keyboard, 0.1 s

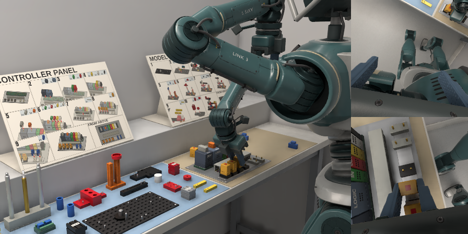R 221 567 1417, 35 86 36, 71 0 -70, 27. L 243 221 1140, 0 100 0, 53 0 85, 110. Base. Camera 1416, 0 28 96, 100 0 0

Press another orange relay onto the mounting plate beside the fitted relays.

R> f4 x27
